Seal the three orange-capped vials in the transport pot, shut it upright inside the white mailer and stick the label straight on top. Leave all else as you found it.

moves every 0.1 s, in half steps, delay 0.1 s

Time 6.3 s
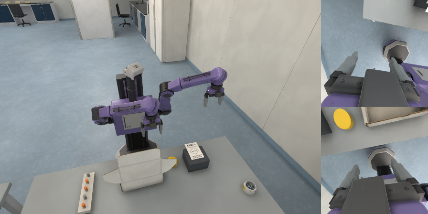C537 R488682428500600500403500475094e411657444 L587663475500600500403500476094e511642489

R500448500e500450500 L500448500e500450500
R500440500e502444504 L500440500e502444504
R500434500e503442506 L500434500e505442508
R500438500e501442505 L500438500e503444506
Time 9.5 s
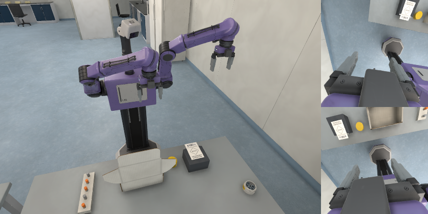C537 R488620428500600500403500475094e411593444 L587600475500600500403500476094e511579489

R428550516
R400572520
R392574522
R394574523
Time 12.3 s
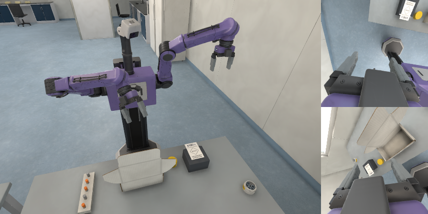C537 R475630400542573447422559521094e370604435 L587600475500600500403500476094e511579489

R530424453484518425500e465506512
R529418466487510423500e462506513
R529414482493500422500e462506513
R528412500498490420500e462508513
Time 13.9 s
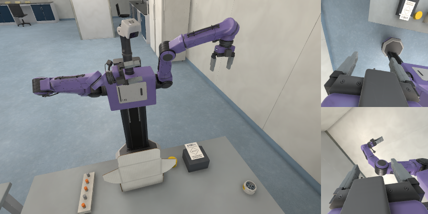C537 R477588444596490525501595532094e344611447 L587600475500600500403500476094e511578489

R403574622482438543500e473518519
R397588600478444550500e475516518
R392598578473452554500e477514519
R390604556468462558500e479512520
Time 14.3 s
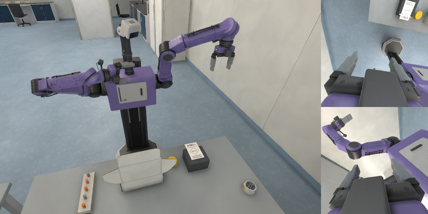C537 R459602468577520561465593514094e338614450 L587600475500600500403500476094e511579489

R390606533464470560500e477514519
R391604512463478559500e480514518
R395598494461484558500e481514517
R399590478458492556500e484512516
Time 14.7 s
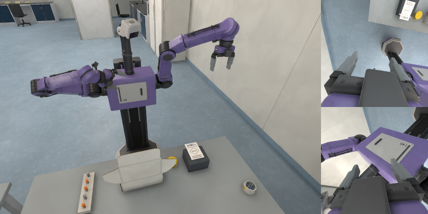C537 R440620474552556564435575488094e334617454 L587600475500600500403500476094e511579489

R403580464457498554500e486512515
R409570453457502549500e486512515
R415558448457504545500e487510513
R422548443458508540500e488512512
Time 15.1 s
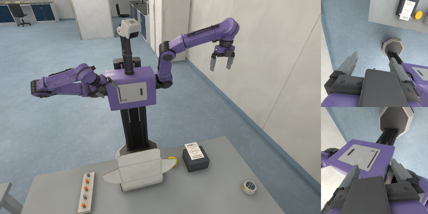C537 R423634467530583547416546473094e331620457 L587600475500600500403500476094e511579489

R430538442458510536500
R437530445461510531500 L500500500
R445520447463510527500
R452514451468510523500
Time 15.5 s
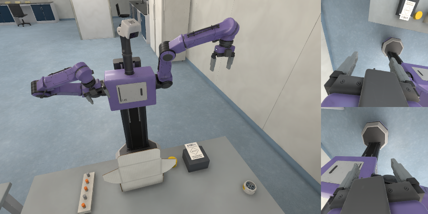C537 R412640458515595526407523470094e329622460 L587600475500600500403500476094e511579489

R459508455471510518500e494508506
R466506464476508514500e495510504
R472502469480506511500e497510501
R479502476485506510500
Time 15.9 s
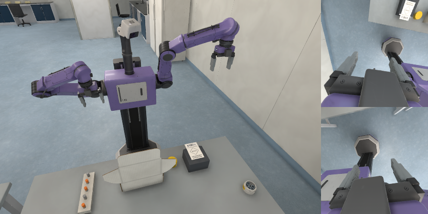C537 R403643450504600506404505473094e327624462 L587600475500600500403500476094e511579489

R487500483489504507500
R493500491
hold
hold
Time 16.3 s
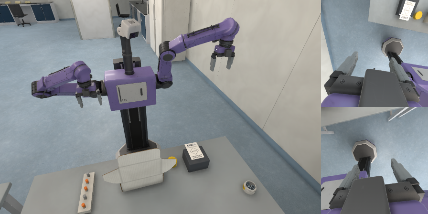C537 R401643447500600500403500476094e327624462 L587600475500600500403500476094e511579489

hold
hold
R500498500
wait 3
R500462500
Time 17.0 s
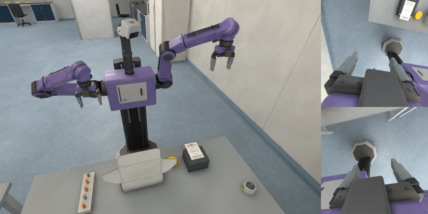C537 R401643447500600500403500475094e327624462 L587600475500600500403500476094e511579489

R500422500
R500392500
R502392501
R500424500
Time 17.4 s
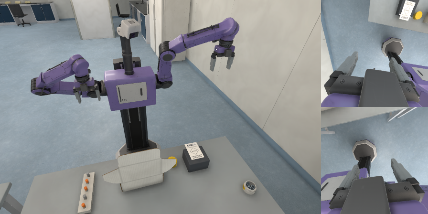C537 R401632447500600500403500475094e329618462 L587600475500600500403500476094e511579489

R500462500
hold
hold
hold
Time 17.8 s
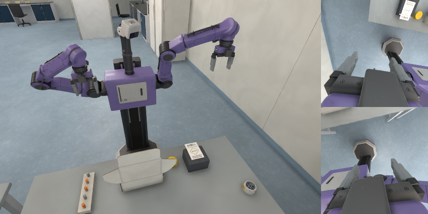C537 R401623447500600500403500475094e331611464 L587600475500600500403500476094e511579489

hold
B502500505
B505500513
B510500525
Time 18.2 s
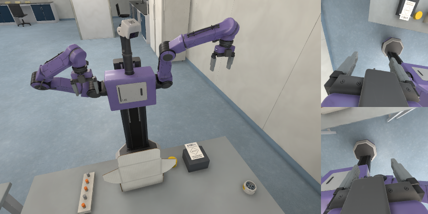C537 R401623447500600500403500475094e332611463 L587600476500600500403500475094e511579489

B514500535
L503502499 B517501545
R504500498 L504502500 B520501554
L502500504 B524501561
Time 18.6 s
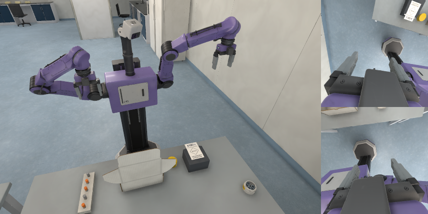C537 R410623438500600500406500467094e339611449 L592600483500600500406500467094e516579490

B527502567
R504500498 B529502574
B531502580
B533502582
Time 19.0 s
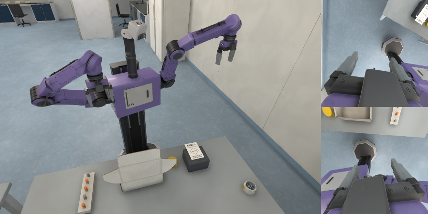C537 R427623425500600500412500452094e359611420 L600600500500600500412500452094e525579494

R502498501500498500500 L501500503 B534503586
B534503587
B534503587
B534503584
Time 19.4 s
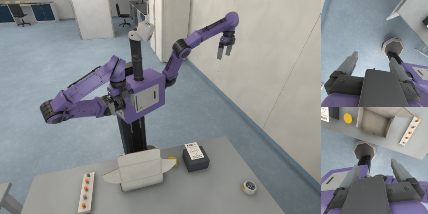C537 R460623409500600500429500430094e391611390 L607600527500600500428500431094e534579501

R499500502 B533503583
B531503578
B529502573
L499500502 B527502567
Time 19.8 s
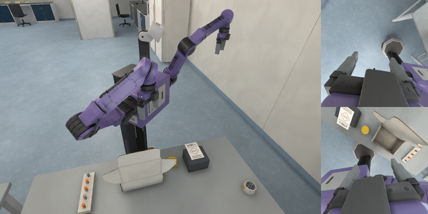C537 R492623404500600500447500415094e429611368 L607600553500600500446500416094e542579511

B524502560
B521502554
R497500501 B517501543
L498500499 B514501534
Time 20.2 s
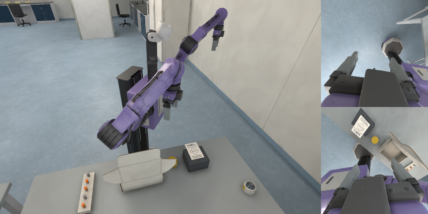C537 R516623404500600500463500407094e461611358 L603600571500600500462500407094e547579518

B510501525
R497500498500502500500 B506501516
R497500498 L499498497
hold
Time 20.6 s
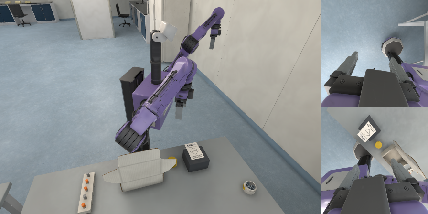C537 R526623406500600500470500405094e475611356 L600600579500600500469500405094e548579522

L498498499
hold
hold
R535480519510514511497 B500500500
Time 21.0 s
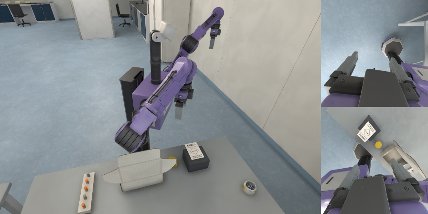C537 R525623406500600500469500405094e474611356 L600600579500600500469500405094e548579522

R570460539521528519500
R598444555530538527497
R606444560532540528494e593444543
R607444558532542528500e593452548
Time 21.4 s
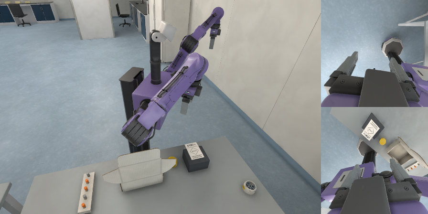C537 R535617411491599510457506410088e483604360 L600600579500600500469500405094e548579522

R607448554528544528497e592458552
R613460545523544528500e588462559
R619476535515544525500e582460567
R624502517505544524500e577468571
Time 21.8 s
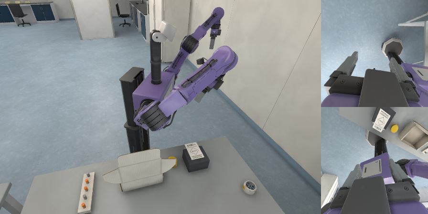C537 R554608420479593530434510425082e499596369 L600600579500600500469500405094e548579522

R623526500492542521500e574472576
R613552481481536517500e574484571
R604568466473530514497e570492571
R593582453466526510497
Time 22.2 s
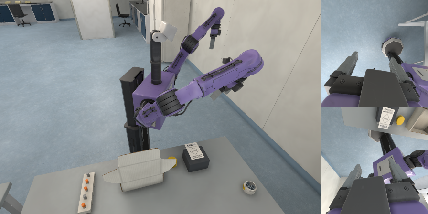C537 R575611421475590535417499444082e512590382 L600600579500600500469500405094e548579522

R585590446464524509500
R577596441464524506500
R570598437466524506500
R563600433470526503500
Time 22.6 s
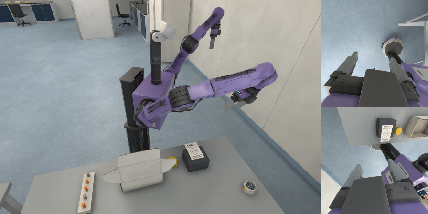C537 R590626413473594520411483459079e524593391 L600600579500600500469500405094e548579522

R558602430472528500500e542548495
R552604428477530496500e530548481
R544604426481530493500e522546471
R537604425486530489500e510540464
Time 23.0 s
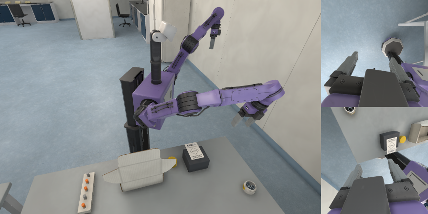C537 R600643401473596509406476477079e532601391 L600600579500600500469500405094e548579522

R532606422488530488500e502540462
R528606421490532485500e496538456
R526606420490532485500
R524606419491532483500
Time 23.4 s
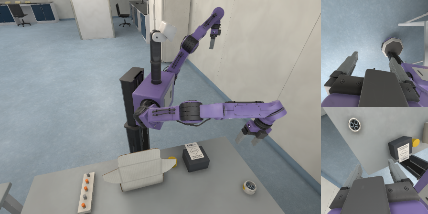C537 R607662388480598506402480497079e533608385 L600600579500600500469500405094e548579522

R524606419491532483500
R524606419491534483500
R524606419491534483500e503550472
R524606419491532483500
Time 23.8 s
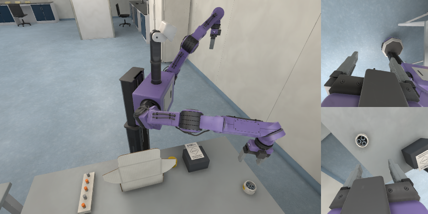C537 R611680374490599504402490517079e533615379 L600600579500600500469500405094e548579522

R522600423492530486500
R516570445494522490500
hold
R504508493
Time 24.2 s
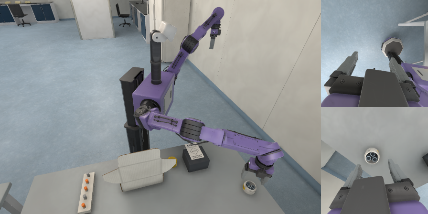C537 R615697361498600501406498535079e535624377 L600600578500600500469500405094e548579522

hold
hold
hold
hold
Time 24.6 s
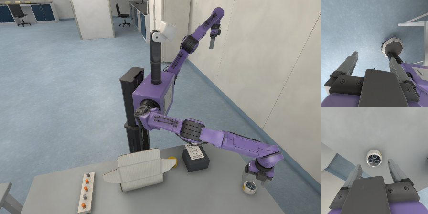C537 R615698360500600500407500536079e535625377 L600600579500600500469500405094e548579522

hold
hold
R500524500
R503546499
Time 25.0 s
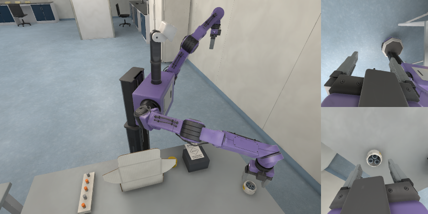C537 R615698360500600500407500536079e535625377 L600600579500600500469500405094e548579522

R503566499
R504566500
R502560501
R502546501
